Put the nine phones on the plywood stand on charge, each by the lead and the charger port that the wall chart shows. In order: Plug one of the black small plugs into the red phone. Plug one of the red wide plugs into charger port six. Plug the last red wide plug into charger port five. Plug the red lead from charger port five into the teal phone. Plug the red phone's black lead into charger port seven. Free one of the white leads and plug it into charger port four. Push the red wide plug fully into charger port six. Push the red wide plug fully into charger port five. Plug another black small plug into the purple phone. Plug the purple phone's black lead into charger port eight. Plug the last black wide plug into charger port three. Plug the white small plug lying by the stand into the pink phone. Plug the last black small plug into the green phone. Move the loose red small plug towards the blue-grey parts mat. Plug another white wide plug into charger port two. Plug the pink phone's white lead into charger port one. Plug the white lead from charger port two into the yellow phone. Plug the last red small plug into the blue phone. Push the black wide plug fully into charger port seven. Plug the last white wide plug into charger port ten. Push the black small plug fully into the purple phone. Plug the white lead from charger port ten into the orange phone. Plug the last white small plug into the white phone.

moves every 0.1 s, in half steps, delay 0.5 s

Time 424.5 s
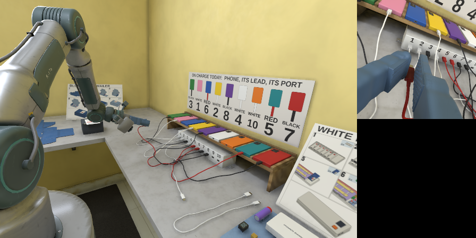C516 R458575472586532541546487412010e409478389

R552484550500498500500
R563502561
R569512565500498498500
R569514565
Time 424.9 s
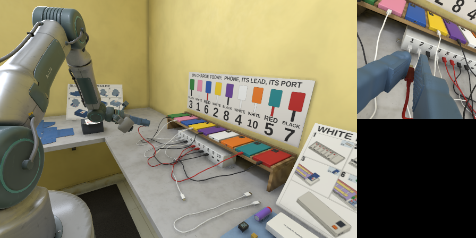C516 R458575472586532541547487412010e409478389

R569514563
R567514563
R566512557500496498500
R560508551
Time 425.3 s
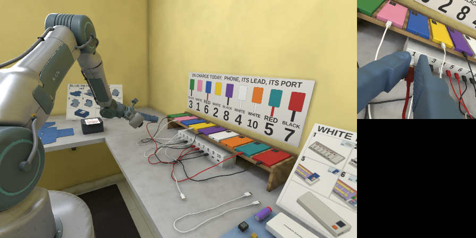C516 R469573484585533541547486413010e415481392

R552502536
R539498526
R521496513
hold
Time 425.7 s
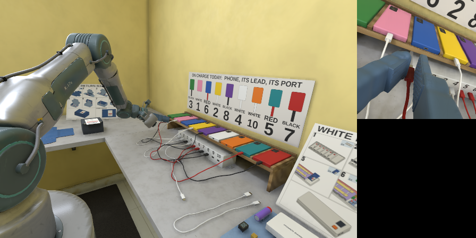C516 R484577498585532541547486413010e424492399

hold
hold
hold
hold
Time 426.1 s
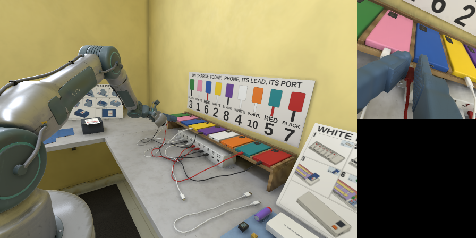C516 R494578505585532542548486413009e430500402

R496496498
hold
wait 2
R518494501510500492500
R536490508521498485500
